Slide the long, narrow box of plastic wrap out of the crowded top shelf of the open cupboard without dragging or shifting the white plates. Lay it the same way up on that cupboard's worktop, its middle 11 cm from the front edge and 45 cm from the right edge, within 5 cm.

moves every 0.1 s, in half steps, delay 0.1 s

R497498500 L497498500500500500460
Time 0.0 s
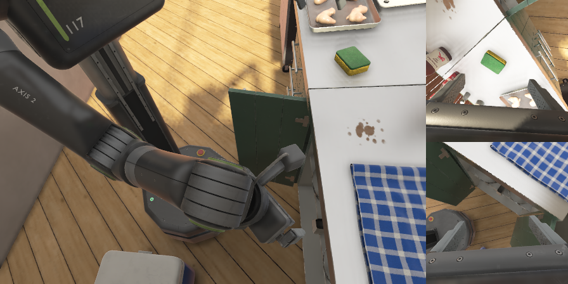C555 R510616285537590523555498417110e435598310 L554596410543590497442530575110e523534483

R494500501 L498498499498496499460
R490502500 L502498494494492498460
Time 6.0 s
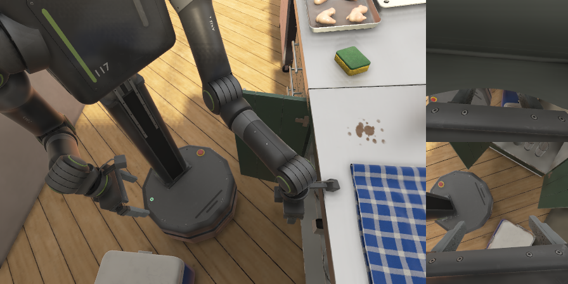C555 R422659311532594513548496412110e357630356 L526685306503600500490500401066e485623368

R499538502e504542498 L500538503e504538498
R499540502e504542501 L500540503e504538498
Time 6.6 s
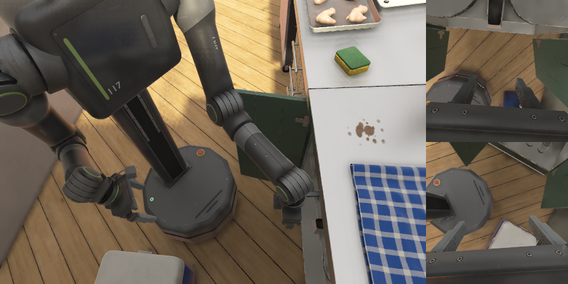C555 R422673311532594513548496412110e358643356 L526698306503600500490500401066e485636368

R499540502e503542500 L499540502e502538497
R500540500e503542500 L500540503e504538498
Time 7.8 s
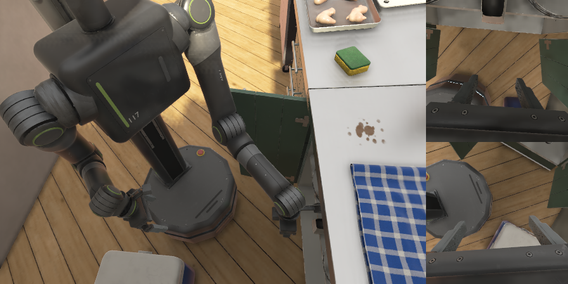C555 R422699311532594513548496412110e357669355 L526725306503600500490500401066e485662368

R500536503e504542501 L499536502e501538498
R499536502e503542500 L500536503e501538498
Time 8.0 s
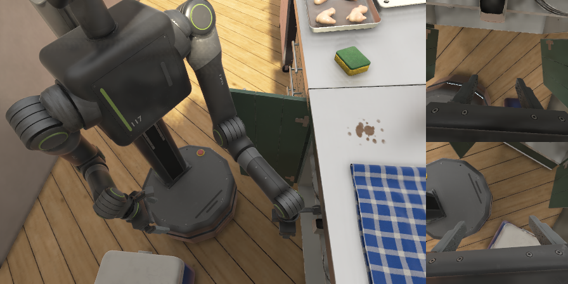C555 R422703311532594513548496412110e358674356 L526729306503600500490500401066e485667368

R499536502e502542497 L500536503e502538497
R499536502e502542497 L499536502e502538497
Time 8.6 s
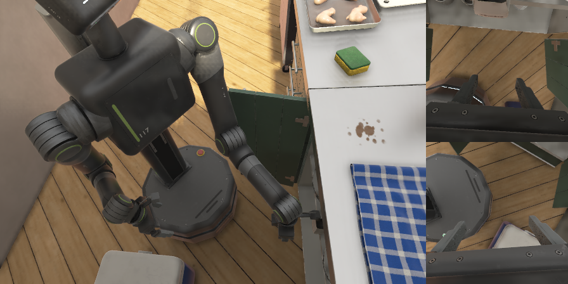C555 R422715311532594513548496412110e358687355 L526740306503600499490500401066e485680368

Re503508500 Le501506498
L500502503
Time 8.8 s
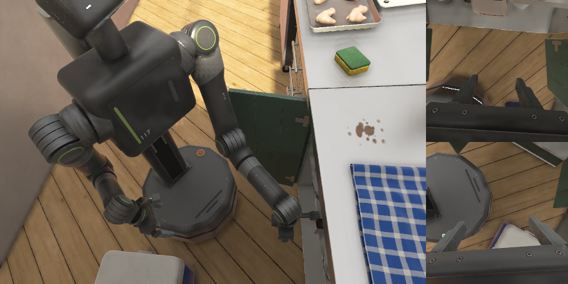C555 R422716311532594513548496412110e357689355 L526741306503600500490500401066e485682368

hold
hold
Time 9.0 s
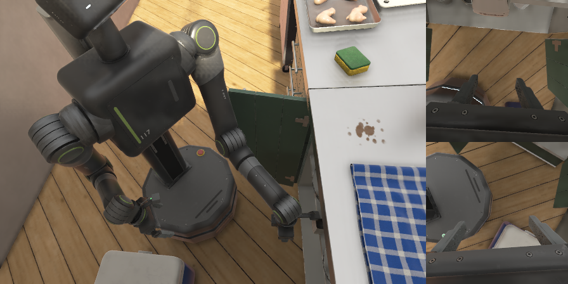C555 R422716311532594513548496412110e357689354 L526741306503600500490500401066e485682368

hold
L509494502501500496495
L520488503500500490500
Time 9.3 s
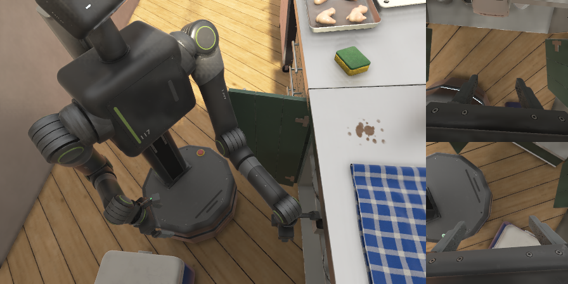C555 R422716311532594513548496412110e357689354 L526741307504600500490500401066e485682368

L536480502498500483500
L550472503497500478500
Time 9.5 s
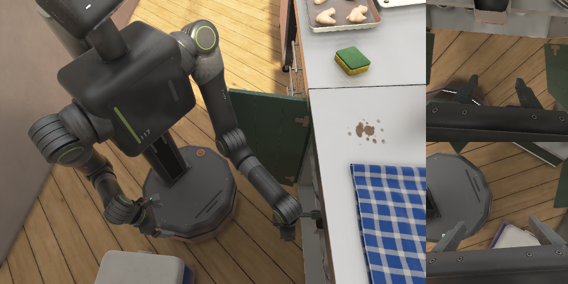C555 R422716311532594513548496412110e357689354 L529740307508600499490500401066e485682368

L565464504498500473500
L572458505496500469500
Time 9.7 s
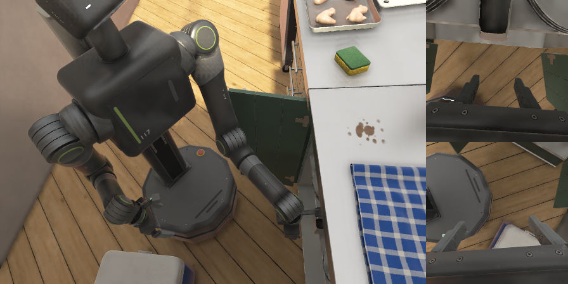C555 R422716311532594513548496412110e357689354 L536736307517598498490500401061e485682368

L568460504496500469500
L555468504498500473500
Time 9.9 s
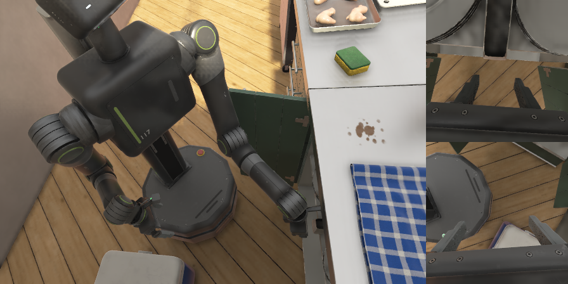C555 R422716311532594513548496412110e357689354 L544732307529596497490500401061e486682369

L540476503499500482500
L526482502499500489500
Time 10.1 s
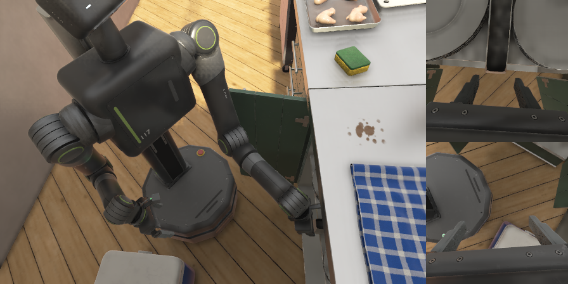C555 R422716311532594513548496412110e357689354 L549729307537593497490500401061e487682369

L512490501
hold
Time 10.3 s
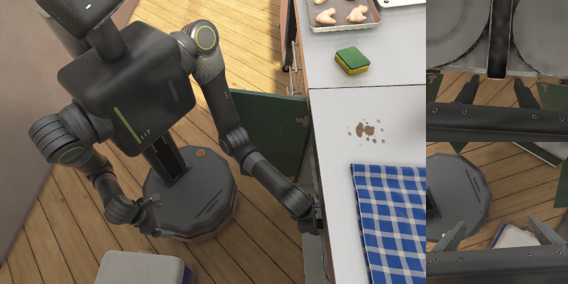C555 R422716311532594513548496412110e357689354 L552727308540591496490500401061e488682369

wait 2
L499500502
L499502502
hold
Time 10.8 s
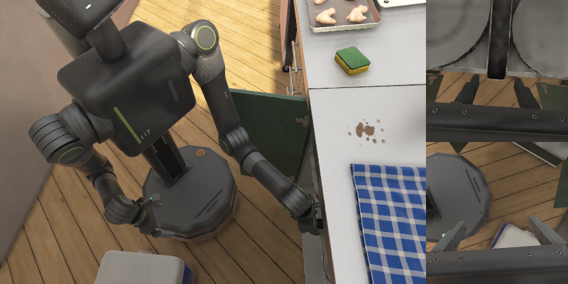C555 R422716311532594513548496412110e357689354 L552727308540591496490500401061e488682370

hold
hold
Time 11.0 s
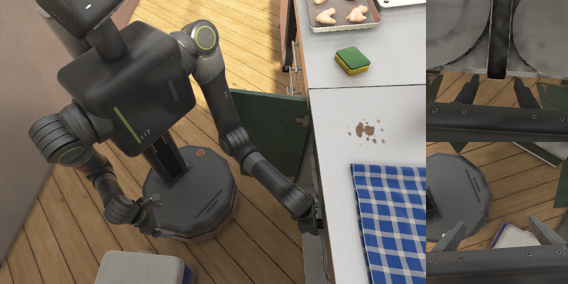C555 R422716311532594513548496412110e357689354 L552727308540591496490500401061e488682370

L503504500500500503500
L508510499501500508500
L516518499502500514500
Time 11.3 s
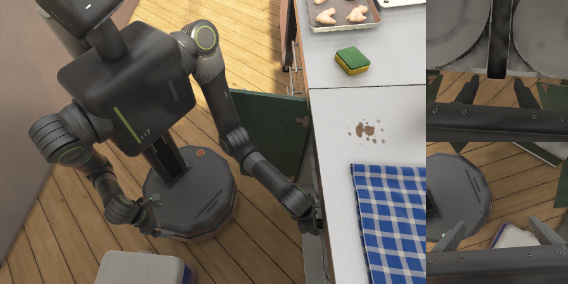C555 R422716311532594513548496412110e357689354 L552728307540592496490500401061e488682369

L519524502501500518500
L520526500501500518500
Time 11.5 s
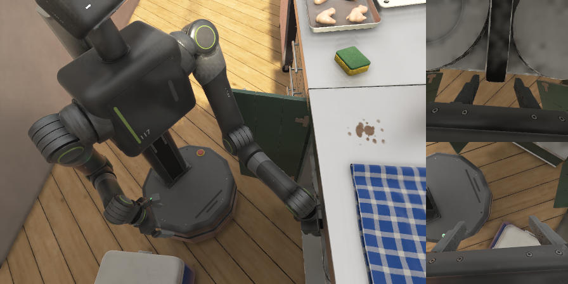C555 R422716311532594513548496412110e357689354 L553730307535594497490501401061e493681369

L520524500501500518500
L517520501501500516500
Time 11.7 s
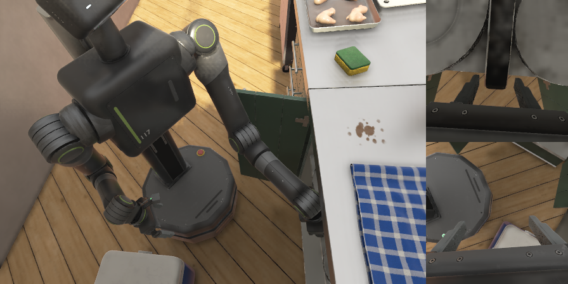C555 R422716311532594513548496412110e357689354 L556733307528596498490501401061e498678368

L514518501501500511500
L512516501501500508500
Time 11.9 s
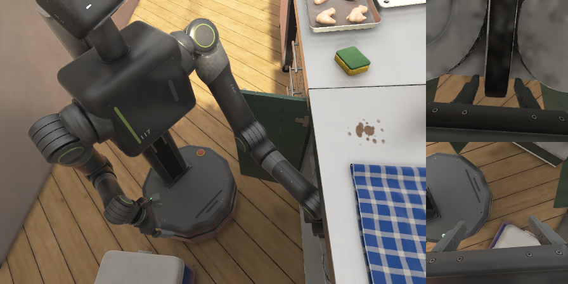C555 R422716311532594513548496412110e357689355 L558736307522598498490500401061e503675367

L510514500500500507500
L507510500499500504500
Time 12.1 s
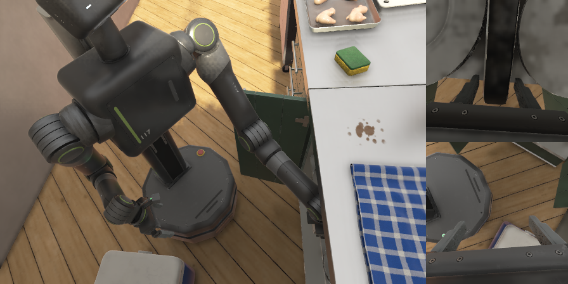C555 R422716311532594513548496412110e357689355 L559738307519598499490501401061e506673366

L504506501500500503500
L502502501499500502500
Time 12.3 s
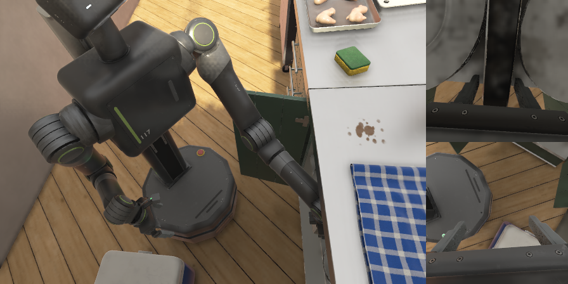C555 R422716311532594513548496412110e357689355 L560739307517599499490501401061e508671365

hold
hold
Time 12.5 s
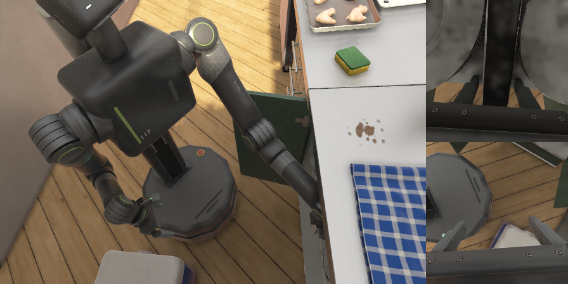C555 R422716311532594513548496412110e357689355 L561740307516599499490500401061e509670365

L499498502500500500460
L499498502500500500460
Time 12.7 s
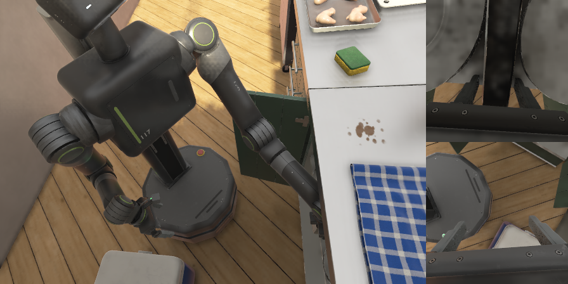C555 R422716311532594513548496412110e357689355 L561740307516599498490500401061e509670365

L499498502500500500460
hold
